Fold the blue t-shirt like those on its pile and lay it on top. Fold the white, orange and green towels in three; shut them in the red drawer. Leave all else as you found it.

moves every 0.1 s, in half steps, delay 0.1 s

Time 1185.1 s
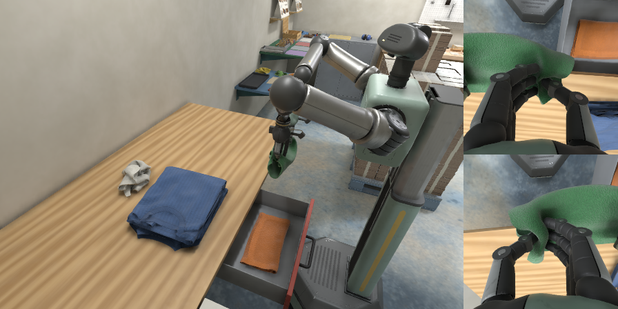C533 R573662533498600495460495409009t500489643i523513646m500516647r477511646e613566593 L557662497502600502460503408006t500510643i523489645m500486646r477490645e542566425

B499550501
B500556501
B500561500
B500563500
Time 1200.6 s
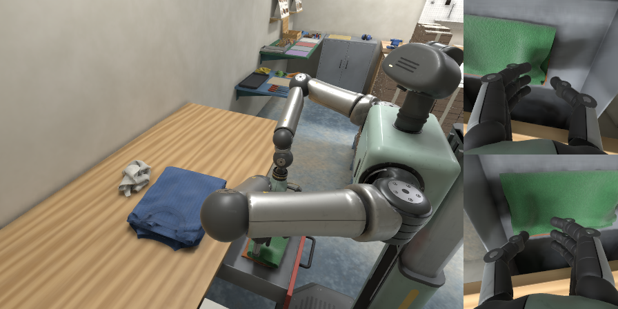C533 R552699455495599489462488408035t500471646i523525646m500524646r477524646e578591523 L533703408504599511462512408033t500526645i523476646m500475647r477476646e502594343

hold
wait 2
L503500500
R504500498
L504500498
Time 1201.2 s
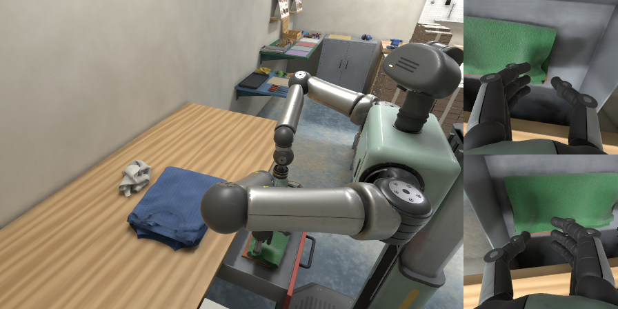C533 R552697455496600491462490408034t500473645i523525646m500525646r477525646e577589522 L533702408503600509462510408034t500527645i523475646m500475647r477475646e502593345

hold
hold
hold
R500464500504496498500m500501500r500501500 L500462500496504502500
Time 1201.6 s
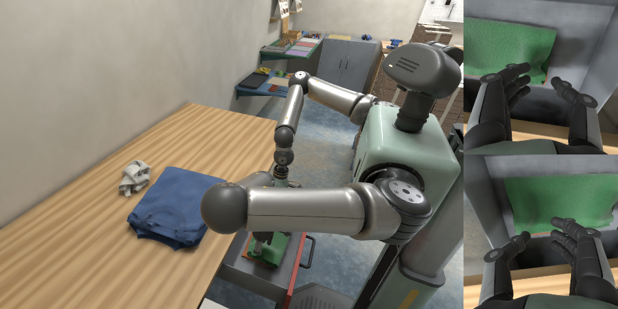C533 R553697454496600491462490408034t500473645i523525646m500525646r477525646e577589522 L534702408503600509462510408034t500527645i523475646m500475647r477475646e502593345

R499430502510494497500t500499500i500501500e494440482 L499426502489508504500t500501500i500499500m500499500r500499500e504438521
R500418503512492497500e494428475 L499412502488508506500e509424530
R502420507512488494500e500434477 L500414500488512506500
R500430510508480496500e512446492 L496426499492520504500
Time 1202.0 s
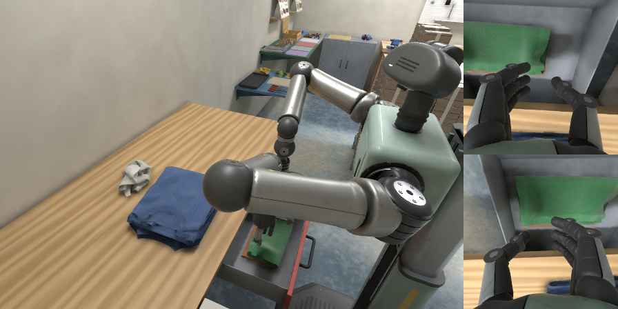C533 R552683455499600497467497406035t500473645i523526647m500525646r477525646e576579519 L533687408501600502457502410035t500527645i523475646m500474647r477475646e503582349

R500440516503472500500t500501500e525456504 L491436498496528502500
R501444521500468500500i500499500 L487442494500534500500
R503448525500466500500m500499500r500499500 L488448490500534500500
R503452528500466500500t500503499i500498500 L486452489500532500500
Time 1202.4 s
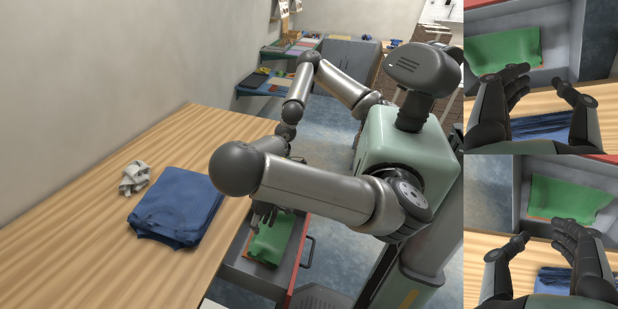C533 R552670459500600499488499401035t500473645i523526647m500525646r477525646e581568519 L531673407500600500438500422036t500527645i523474646m500474647r477474646e506571347

R502456532501466498500t500501500i500499500 L482454488498534499500
R504460534501468498500t500503500i500499500 L480456487498534499500
R504462537500468500500t500505499i500498500m500498500r500498500 L480458487500532500500
R504466534500468500500t500501500i500499500m500500501r500500501 L480464487500532500500
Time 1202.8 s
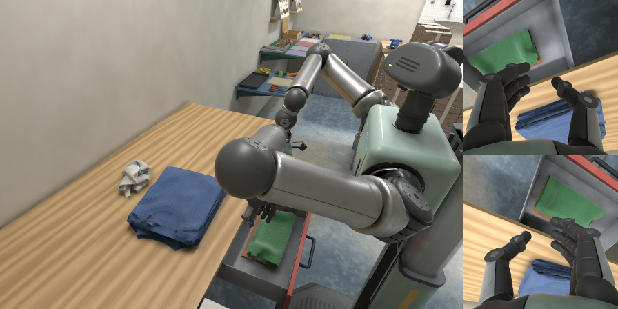C533 R553660467500600500514500401032t500475645i523524646m500525646r477525646e590562523 L526663404500600500420500440036t500527645i523474646m500474647r477474646e509565339

R505468532500468500500t500499500m500499500r500499500 L482466488500534500500e515480478
R505470529500472500500 L482468488500534500500e515478481
R505472529500476500500m500499500r500499500e531482507 L482468488500534500500
R504474527501478498500e528472500 L482470488500532500500
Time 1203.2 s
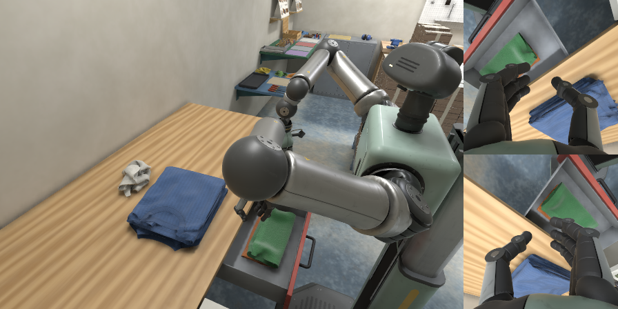C533 R553653474500600499536499407030t500476644i523523646m500524646r477524646e599560527 L522656402500600500407500463036t500527645i523474646m500474647r477474646e513560333

R504472527500478500500e531470497 L481470485500532500500e517478485
R504472527500478500500e532480502 L481470485499532502500e523468487
R506474528500478500500e527488504 L481470485500534500500e520474488
R508478529500478500500 L482474488500534500500e514486486
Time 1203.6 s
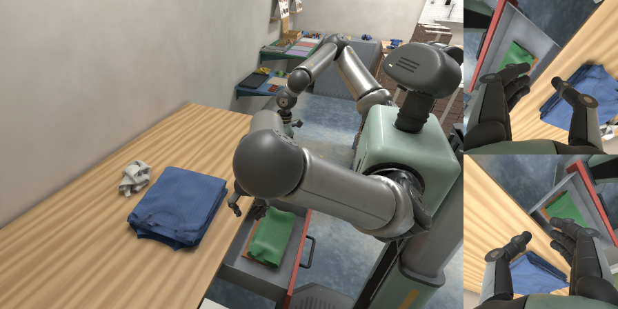C533 R554648480500600499552499414030t500475645i523523646m500523647r477523647e607554528 L517649399500600500401500487036t500527645i523474646m500474647r477474646e517555329

R505476529502478501500 L480474487500534500500
R503478528502480501500 L480476484500532500500
R504478527500478500500t500501500i500499500m500499500r500499500 L480476484500532500500
R507482526501478498500t500502500m500498500r500498500 L481480485500534500500
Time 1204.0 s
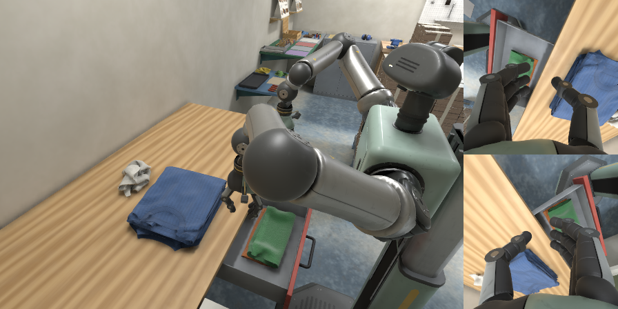C533 R554643487499600500565500424030t500475645i523523646m500523647r477523647e613553529 L512644396500600500401500513036t500527645i523474646m500474647r477474646e520553325

R506484528500478500500t500501500m500499500r500499500e520486498 L478480485499534502500
R506486528500478500500e523478493 L480482484499532502500
R508486529500478500500e521486496 L480484484500534500500
R509488527500478500500 L478486483500534500500
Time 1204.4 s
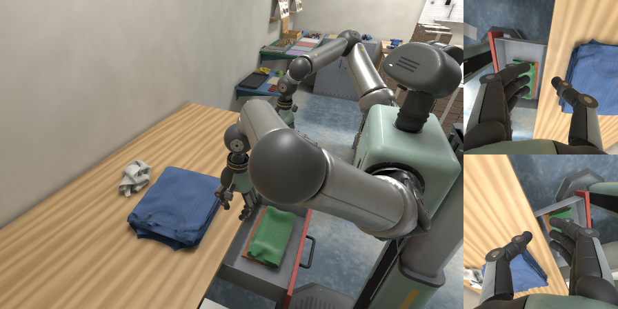C533 R555640493500600499577500437028t500476644i523522646m500522647r477522647e619550529 L507640393500600500407500538036t500527645i523474646m500474647r477474646e521551322

R506490525500480500500 L480488484500530500500
R503496515500488500500 L488494490500520500500
hold
hold
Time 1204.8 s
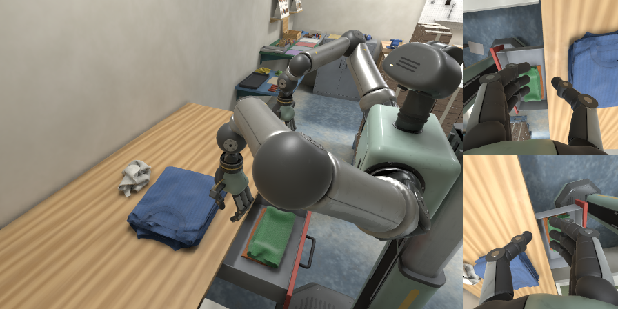C533 R556638498500600499584500446028t500476644i523522646m500522647r477522647e622551530 L504638390500600500416500554036t500527645i523474646m500474647r477474646e523551320

hold
hold
R503498500 B500495500
L501498498 B501486500
B501476500
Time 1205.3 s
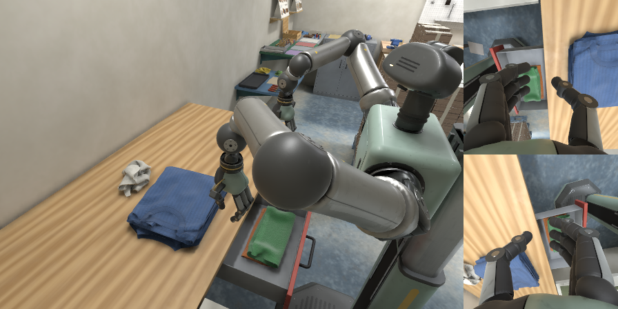C533 R557638498500600500584500446028t500476644i523522646m500522647r477522647e623551531 L504638391500600500416500554036t500527645i523474646m500474647r477474646e523551321

R505502509500500500500 B501467500
R507502508 B502459499
B502451499
L503498502 B502445500
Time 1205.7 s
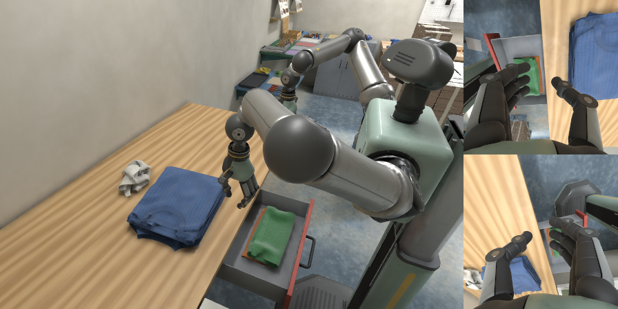C533 R563638514500600500584500446028t500476644i523522646m500522647r477522647e628551544 L510638406500600500416500554036t500527645i523474646m500474647r477474646e528551334

B502440500
R503498500 B503436499
B503434499
B503434499
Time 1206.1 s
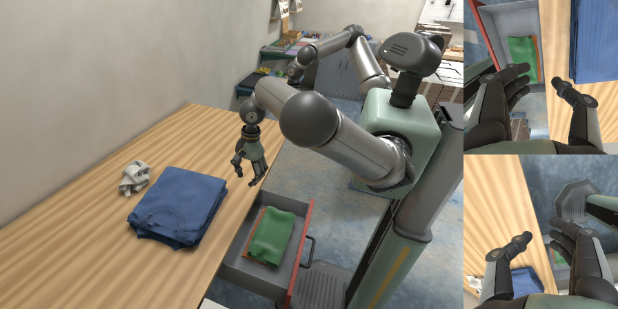C533 R571638536500600500584500446028t500476644i523522646m500522647r477522647e637550568 L518638428500600500416500554036t500527645i523474646m500474647r477474646e537551359

B503433499
B502436500
B502440500
B502444499
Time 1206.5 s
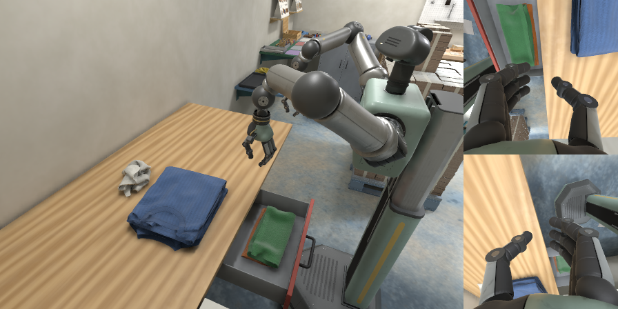C533 R584639567500600499584500446028t500476644i523522646m500522647r477522647e648550595 L531638459500600499416500554036t500527645i523474646m500474647r477474646e548551386

B502450499
B502457500
B502464500
B501473500
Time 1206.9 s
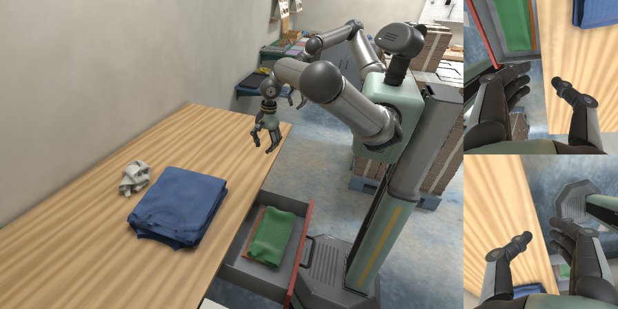C533 R592638587500600499584500445028t500476644i523522646m500522647r477522647e657550616 L538638479500600499416500554036t500527645i523474646m500474647r477474646e556551407

B500483499
B501493500
B504500500
B510502500
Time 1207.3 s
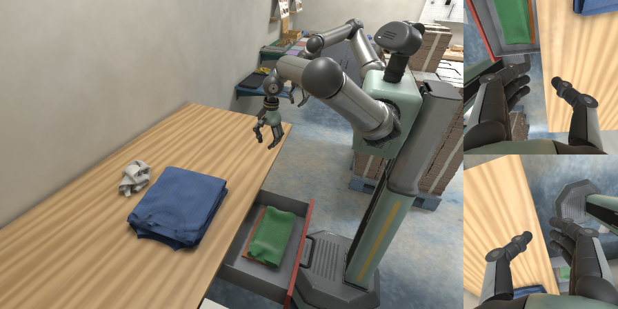C533 R594638593500600499584500445028t500476644i523522646m500522647r477522647e660550624 L541638485500600499416500555036t500527645i523474646m500474647r477474646e559551415

B518501500
B527500501
B534500501
B540500500
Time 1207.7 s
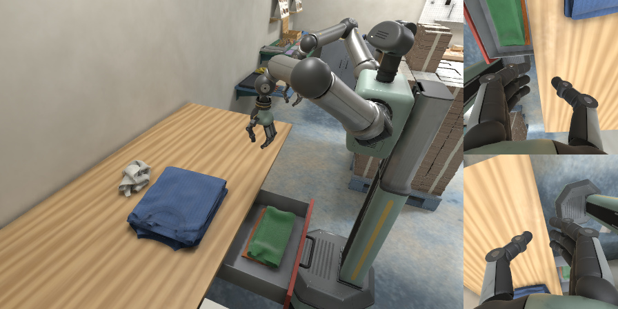C533 R585638595500600500584500445028t500476644i523522646m500522647r477522647e653550626 L532638487500600500416500554036t500527645i523474646m500474647r477474646e552551417

B544501500
B549501501
B553501501
B554501501
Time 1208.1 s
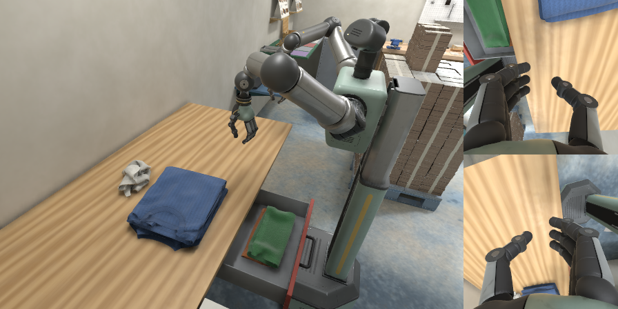C533 R566638603500600500584500446028t500476644i523522646m500522647r477522647e634550634 L513638496500600500416500554036t500527645i523474646m500474647r477474646e534551425

B555502501
B556501501
B554501500
B552501500
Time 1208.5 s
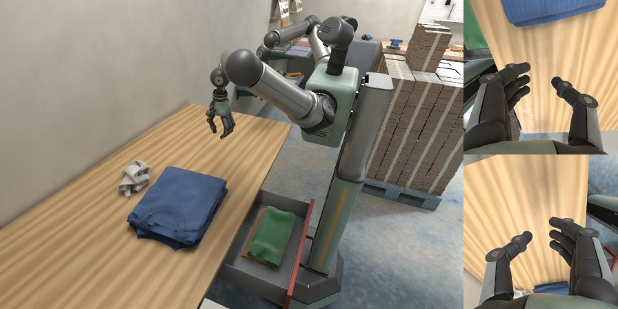C533 R546638611500600500584500446028t500476644i523522646m500522647r477522647e612550644 L493638504500600500416500554036t500527645i523474646m500474647r477474646e512551434

B548501501
B543501501
B538501500
B531501500
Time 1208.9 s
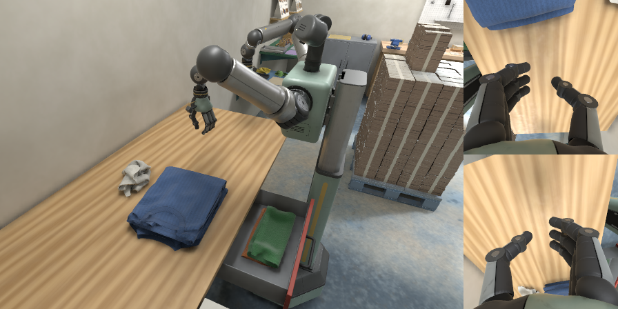C533 R526638620500600500584500446028t500476644i523522646m500522647r477522647e592550652 L473638512500600499416500554036t500527645i523474646m500474647r477474646e492551442

B525501501
B517501500
B508500500
hold
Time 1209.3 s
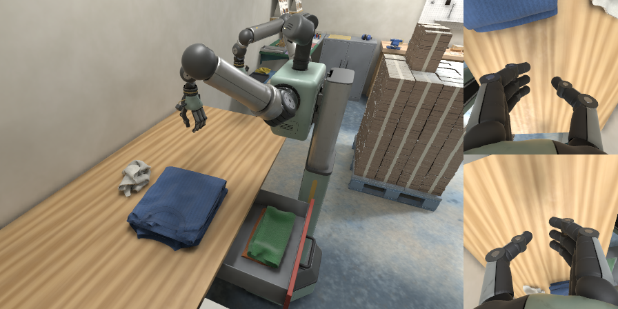C533 R514639624500600500584500446028t500476644i523522646m500522647r477522647e581550656 L462638516500600499416500554036t500527645i523474646m500474647r477474646e482551446

hold
hold
hold
hold
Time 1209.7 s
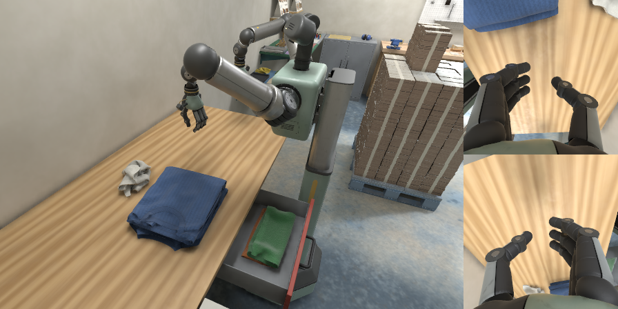C533 R516638624500600500584500446028t500476644i523522646m500522647r477522647e581550656 L463638516500600500416500554036t500527645i523474646m500474647r477474646e482551446

hold
hold
hold
L473502504500512500500
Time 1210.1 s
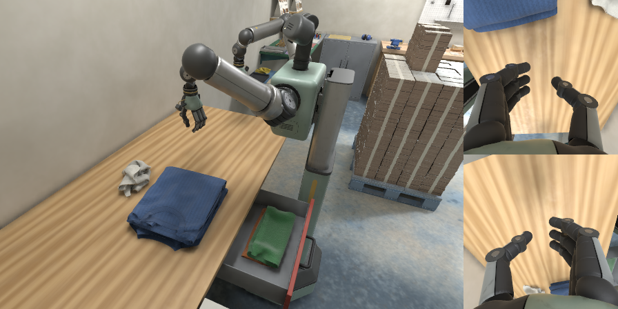C533 R515638624500600500584500446028t500476644i523522646m500522647r477522647e580550656 L462638516500600500416500554036t500527645i523474646m500474647r477474646e481551446

L440506511500522500500
L428510514500526500500
L429512512502528501500
L431514509502528501500
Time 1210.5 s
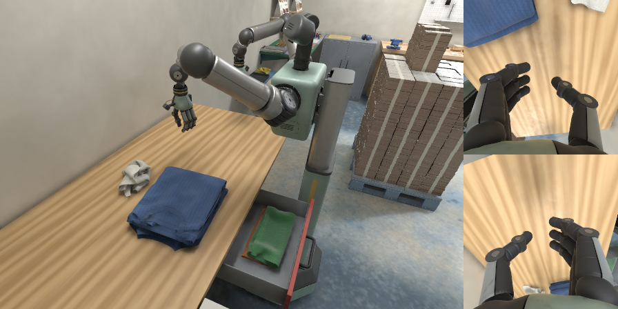C533 R515638624500600500584500446028t500476644i523522646m500522647r477522647e580550656 L449640518500600499426501567036t500527645i523474646m500474647r477474646e479552451

L434516506502528501500e485504542
L433518503502528501500e486504543
L432520505502528501500
L432524505500530500500
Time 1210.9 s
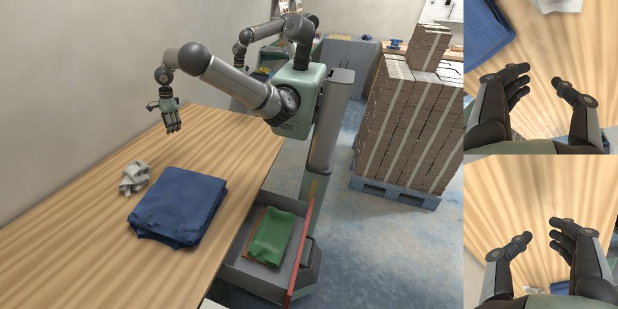C533 R515638624500600500584500446028t500476644i523522646m500522647r477522647e581550656 L434644520500600500442500581036t500527645i523474646m500474647r477474646e476553459

L432524502499530502500
L436526500500530503500e477530538
L437530496502532501500e475540534
L439534493502532501500e474546536
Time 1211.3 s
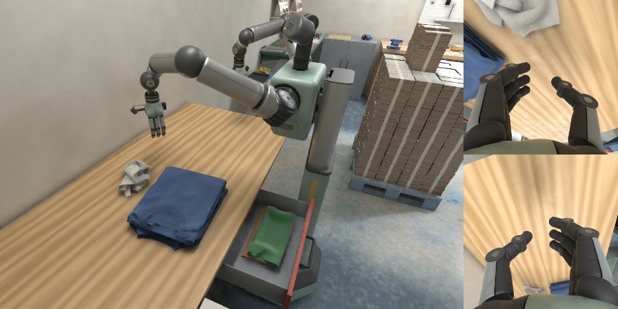C533 R515638624500600500584500446028t500476644i523522646m500522647r477522647e581550656 L419650521500600500462500592036t500527645i523474646m500474647r477474646e471557469

L439538493502532501500e476548540
L444540493502532501500e478548544
L446542490500532503500e479550545
L448546489500532503500e481558546
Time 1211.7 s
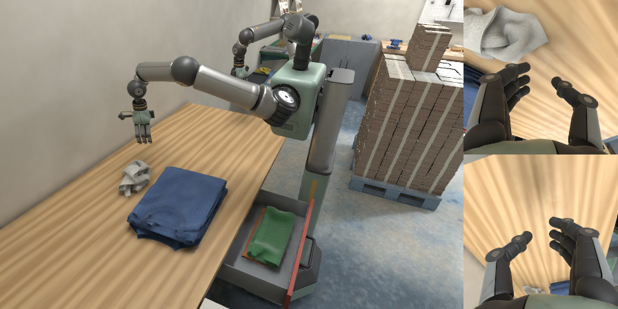C533 R515638624500600500584500446028t500476644i523522646m500522647r477522647e581550656 L405659519500600500486500599036t500527645i523474646m500474647r477474646e466567476

L452544487500528500500e486560550
L472526490500516500500
L493506497500506503500
hold
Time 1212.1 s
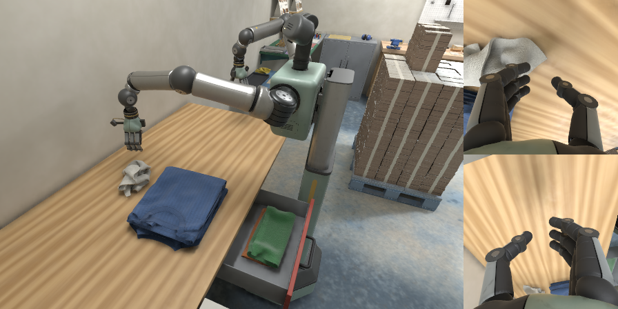C533 R515638624500600500584500446028t500476644i523522646m500522647r477522647e581550656 L396667517500600500502500600036t500527645i523474646m500474647r477474646e464577485

hold
hold
L503500500
L501512496
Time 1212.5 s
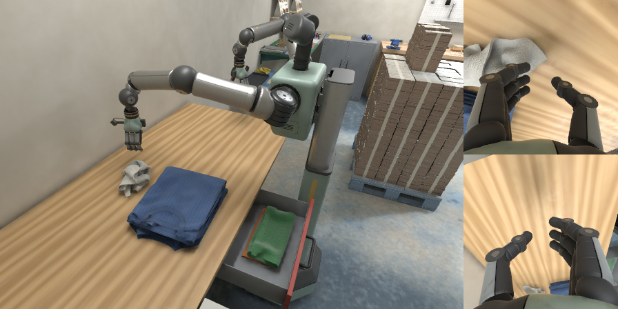C533 R515638624500600500584500446028t500476644i523522646m500522647r477522647e581550656 L396666517499600500502500600036t500527645i523474646m500474647r477474646e464577484

L500532487498500499500e494532508
L501546480496500499500e492542507
L500548477
L497548478497500500500
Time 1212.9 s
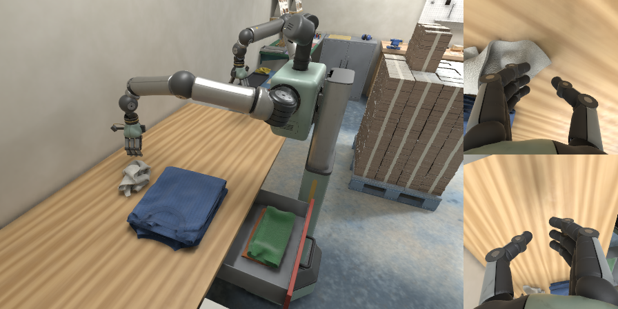C533 R515638624500600500584500446028t500476644i523522646m500522647r477522647e581551656 L396674514500600498503502600036t500527645i523474646m500474647r477474646e463581484

L499548479497500500500e494544508
L500542484e493542505
L502528491499500502500e498528506
L502516497
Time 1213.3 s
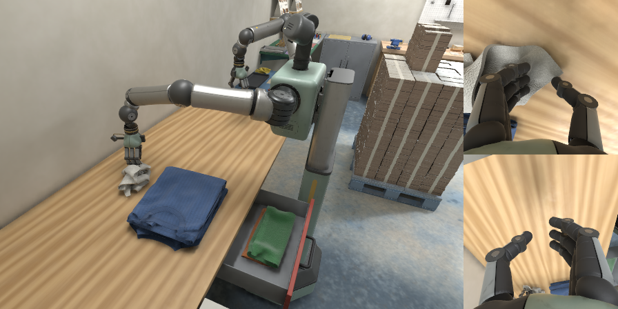C533 R515638624500600500584500446028t500476644i523522646m500522647r477522647e581550656 L395684510500600497502503600036t500527645i523474646m500474647r477474646e461589484

L504514498
L504514498
L503514500r500499500
L503510500
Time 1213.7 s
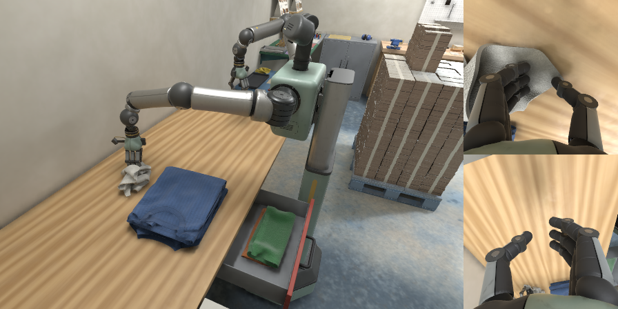C533 R515638624500600500584500446028t500476644i523522646m500522647r477522647e581551656 L395687510500600496503504600036t500527645i523474646m500474647r477474646e461592484

hold
hold
L504504495t500499500m500502500r500501500
L503502493t500498500
L502502491t500493498i500503499m500504499r500503499
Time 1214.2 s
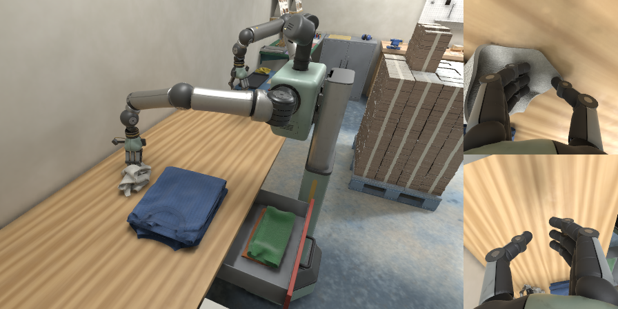C533 R515638624500600500584500446028t500476644i523522646m500522647r477522647e581551656 L395688510499600496503504600035t500527645i523475646m500475647r477474646e461592484

L502502491t500488497i500506499m500506499r500506499
L505502491t500487496i500506499m500506498r500506499
L505502491i500505499m500505499r500505499
L503500493t500493498i500505499m500505499r500505499
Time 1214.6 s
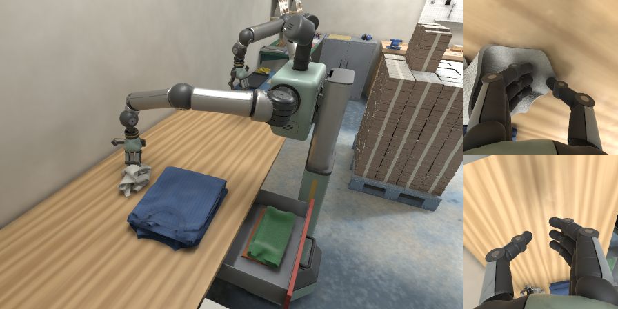C533 R515638624500600500584500446028t500476644i523522646m500522647r477522647e581551656 L395688509500600496503504600019t500517642i523480645m500480645r477479645e461592483

L503500493t500495499i500504500m500504500r500504500
L503500493i500504500m500504500r500504500
Lt500497500i500503500m500503500r500503500
L503500493t500497500i500503500m500503500r500503500
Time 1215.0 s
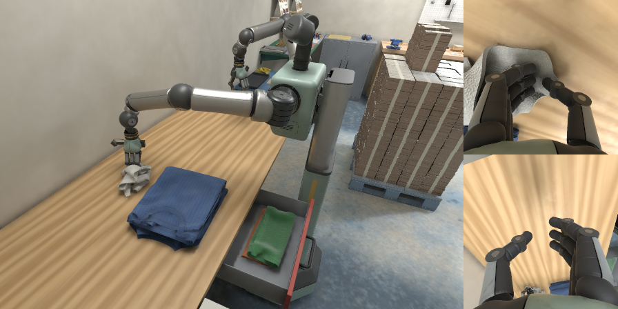C533 R515638624500600500584500446028t500476644i523522646m500522647r477522647e581551656 L395688508500600496502504600009t500511641i523484645m500485645r477484645e461592482

L503500493t500497500i500503500m500503500r500503500
L503500493t500497500i500503500m500503500r500503500
L503500493t500497500i500503500m500503500r500503500
Lt500497500
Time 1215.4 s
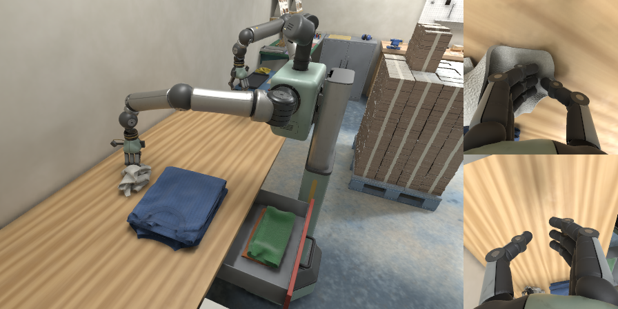C533 R515638624500600500584500446028t500476644i523522646m500522647r477522647e581551656 L395688507500600496503504600002t500508641i523488644m500488645r477488644e461592481

Lt500497499i500502500m500502500r500502500
Lt500497499i500502500m500502500r500502500
Lt500497499i500502500
Li500502500m500502499r500502500
Li500502500m500503499
Lt500497499
Lt500497500m500503500r500501500
hold
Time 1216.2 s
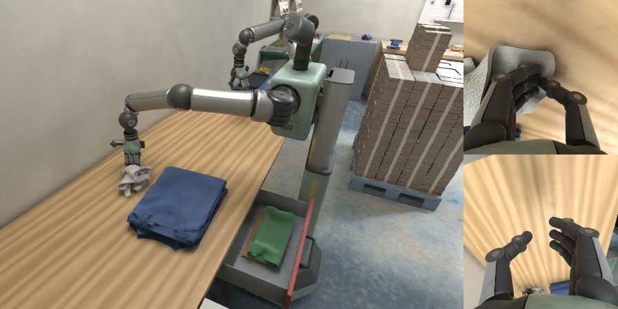C533 R515638624500600500584500446028t500476644i523522646m500522647r477522647e581551656 L395688506500600496502504600000t500505641i523492644m500491645r477492644e461592481

Li500502500r500501500
Lt500496499m500504499r500502500
Li500503500m500505499
Lr500502500
Lt500496498r500502500
Lm500506498
L503498500t500495498i500502499
L503490500r500501500
L504480498
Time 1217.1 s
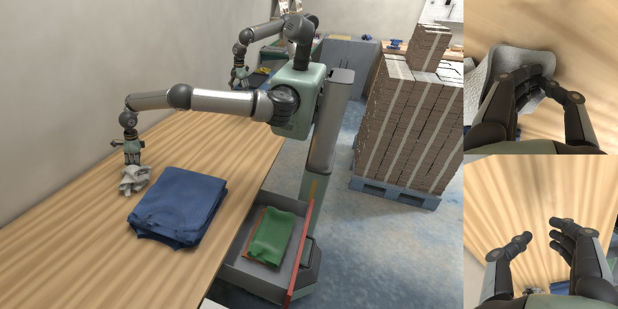C533 R515638624500600500584500446028t500476644i523522646m500522647r477522647e581551656 L395688506500600496502504600000t500504641i523495644m500491646r477495644e461592481

L504472498r500501500
L504470498i500501500
L503472500t500506504i500495503m500500501r500496503
L503472500t500502504i500499503m500504501r500499503
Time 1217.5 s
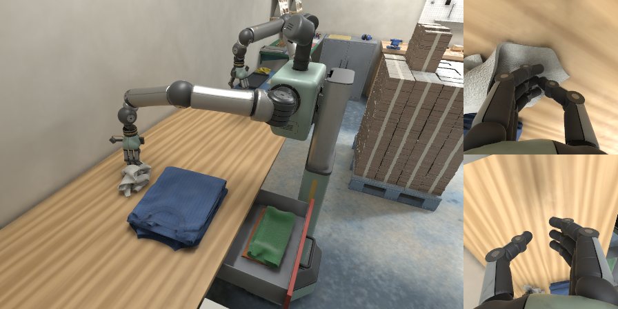C533 R515638624500600500584500446028t500476644i523522646m500522647r477522647e581551656 L395683506500600496503504600000t500504641i523496644m500491646r477496644e461588479

L504474498t500501503i500500502r500501502
L502476497t500497501i500503500m500506499r500504500
L501484498t500498499i500501499m500504498r500502499
Lt500497498i500501499m500504498r500502499
